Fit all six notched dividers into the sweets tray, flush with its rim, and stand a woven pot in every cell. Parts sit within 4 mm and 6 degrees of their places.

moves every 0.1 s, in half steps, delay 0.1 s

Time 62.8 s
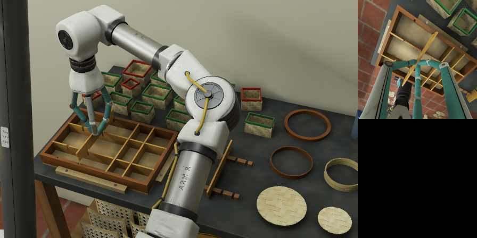C541 R435712481499600497593500464000t500493699i503504699m496504699e508653432

R497508499
R497508499
R497510499
R497508499
R499506496
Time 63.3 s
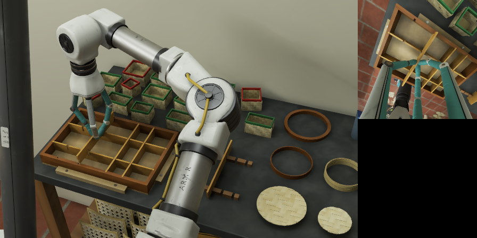C541 R435714481499600497593500464000t500493699i503504699m496504699e508654433

hold
hold
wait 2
R496500500
R496504500
R497508499
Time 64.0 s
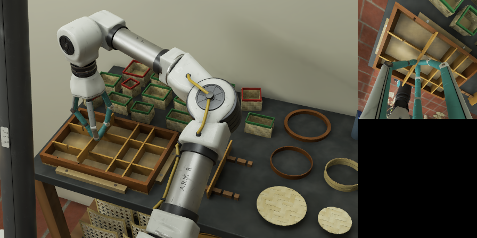C541 R435715481499600497593500464000t500493699i503504699m496504699e508654433

R497508499
R499506498
hold
hold
hold
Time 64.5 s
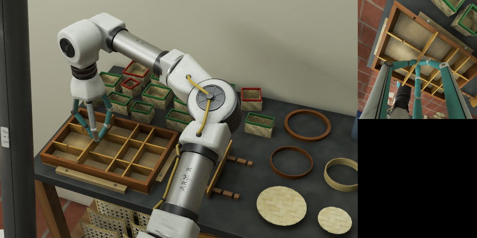C541 R435717481499600497593500464000t500493699i503504699m496504699e509655433

hold
R497500499
R497502499
R497506499
hold
hold
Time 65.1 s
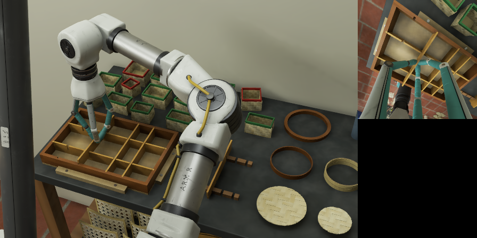C541 R435717481499600497593500464000t500493699i503504699m496504699e509656433

hold
hold
R497502499501500497500
R497506497503500497500
R497508497506500498500
R496508495506500498500
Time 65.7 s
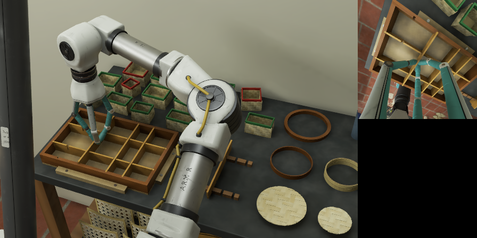C541 R435719481500600499593499464000t500493699i503504699m496504699e509655433

hold
hold
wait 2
R497500499t500510497i488492495m512492495
Rt500501500i500500501m500500501
Rt500499500i501500500m499500500
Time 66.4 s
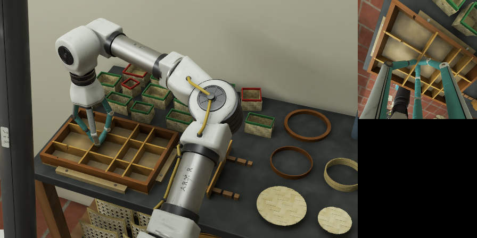C541 R435720481501600500593499463001t500492700i504505699m495505700e509655433

R497494499t500499499i501500499m499500499
R497484499t500498499i501500499m499500499
R499470498t500498500i502501500m498501500
R499452498502502499500t500495500i506502500m494502500
R503438497502506499500t500497500
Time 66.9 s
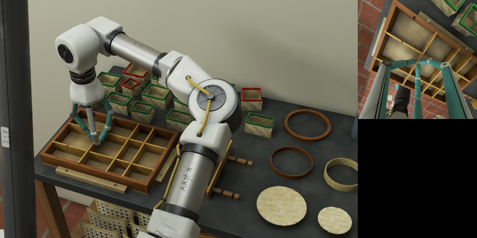C541 R435717481501600500593499464007t500489699i507506699m492506700e509654432

R514446493500520500500i504500500
R530464489500538500500m499500500e524480478
R553484483500562500500e541482468
R570492476500580500500
R585496471500598500500
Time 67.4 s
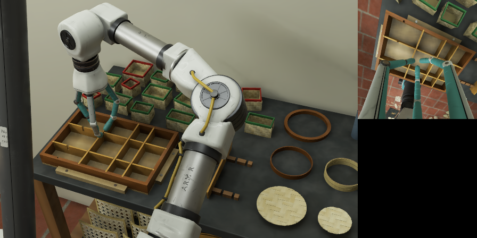C541 R441708479501600501581500441015t500486699i512507699m488507700e514649426

R596498471500610500500
R599496468500618500500
R599496468498620501500e571488433
R599498468498620501500e569488428
R601498467500620500500
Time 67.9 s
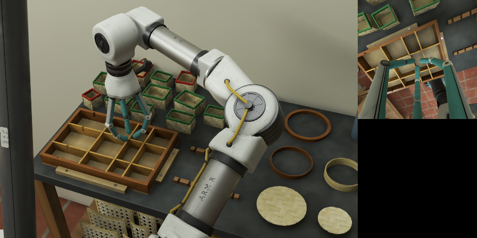C541 R463708473500600500510500400015t500486699i512507699m488507700e530646412

R601498467500620500500
R602498469500620500500
R599498468500618500500e552500428
R599498468499618498500e548500427
R599498468497620499500e548512433
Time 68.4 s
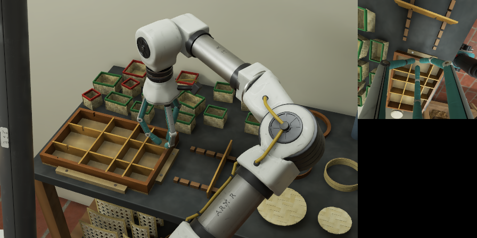C541 R485709466500600501428500430015t500486699i512507699m488507700e543645395

R599498468497620499500e552528438
R598502470500616500500
R590506471499608498500e547540449
R576520474499592498500e541542460
R559534481499572498500
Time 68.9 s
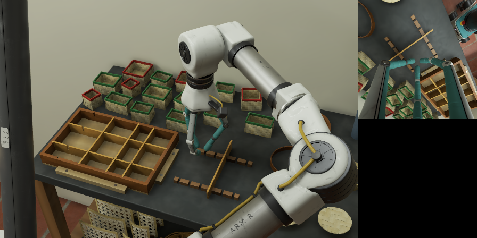C541 R506709459500600500400500509015t500486699i512507699m488507700e553651383

R540536487499548498500
R521528492499530498500
R507516495
hold
hold
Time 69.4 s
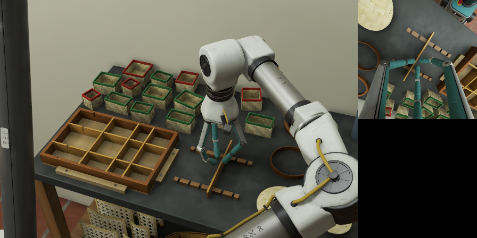C541 R514716457500600500407500538015t500486699i512507699m488507700e556655380

hold
R497510499
R497522499t500502501i499499501m503498500
R497528499t500504501i497498501m505497500
R499524498t500505500i496498500
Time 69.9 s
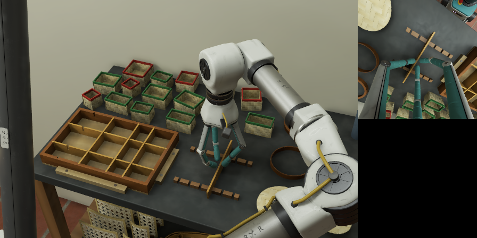C541 R514719457500600500407501538010t500488700i511506700m490506700e556656380

Rt500506500i495497500m505497500
Rt500502500i495497500m505497500
Ri500499500m505496500
Rt500507497i495496497m505496497
R497500499t500515494i486491493m512491493
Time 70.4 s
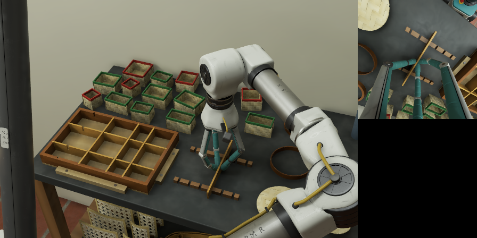C541 R514721457501600500407501538003t500491700i507504700m496504700e557657380

Rt500522491i478486489m520486489
Rt500522491i478485488m521485488
Rm521485488
Rt500520492i479485489
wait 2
R496484500
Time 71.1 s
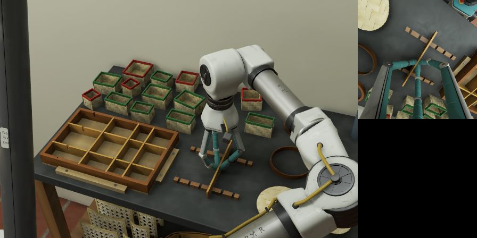C541 R514721457500600500407501538000t500493699i504504699m496504699e557657380

R496468500
R496440500
R495422498500498500500i478486489m520484489e487472499
R487424500502490499500m522485488
R474442505500476500500
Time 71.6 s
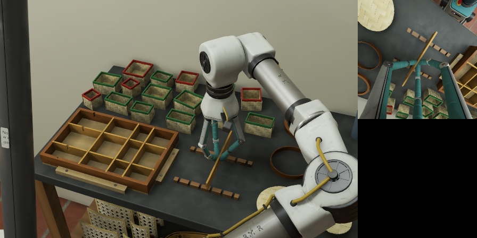C541 R513710457500600500407500536000t500493699i504504699m496504699e555652380

R452466513500456500500
R435484520500440500500
R421492523502426499500
R415496525502420499500
R412498526503418501500e469492554
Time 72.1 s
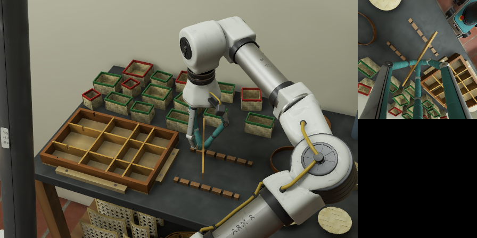C541 R500706461500600501400500493000t500493699i504504699m496504699e549649389

R412498526501418502500e468496557
R412498526501416502500e466498557
R413498524501416502500
R412498526503416501500
R413498525503418501500
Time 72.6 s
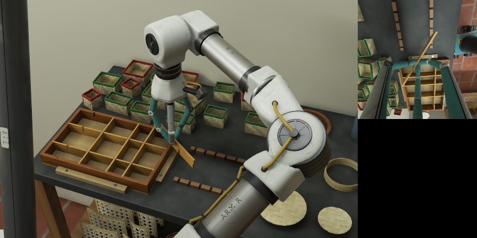C541 R482706468499600501424500435000t500493699i504504699m496504699e541648402

R412498526503418501500
R413498524501416502500
R411496524501416502500
R413496525501416502500e444504557
R412498526503418501500e438504557
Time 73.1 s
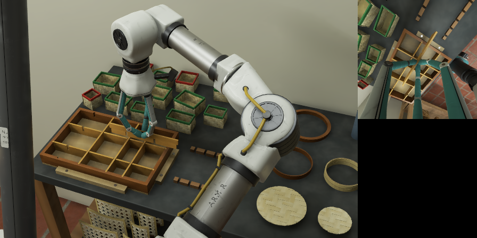C541 R463706473498600500476499403000t500493699i504504699m496504699e530649415

R412498526503418501500
R412500526503416501500
R413498525500416500500
R413496525500416500500
R411498524500416500500
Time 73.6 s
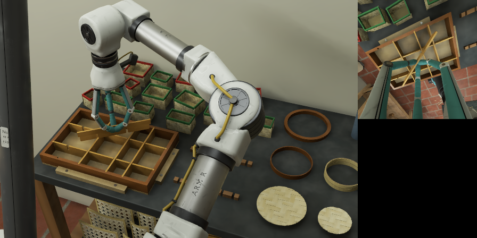C541 R444706480497600499538500407000t500493699i504504699m496504699e515651427

R413500525501416502500
R413500525501418502500
R417508524501422502500
R421516523500426500500
R438522516500442500500
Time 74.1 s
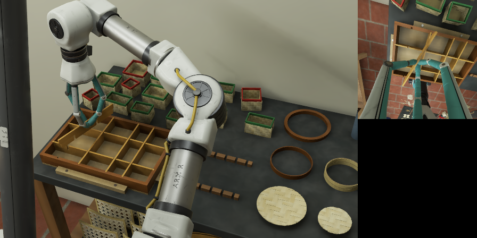C541 R426707485498600497584500445000t500493699i504504699m496504699e498655437

R455518512502460499500
R476510505503478501500
hold
hold
hold
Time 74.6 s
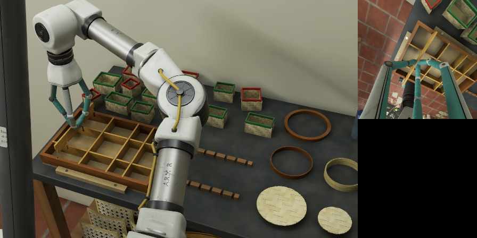C541 R421710487498600497593500462000t500493699i504504699m496504699e493657439

hold
R497504499501500502500
R497508499
R499512498501500502500
R499510498
R497508499
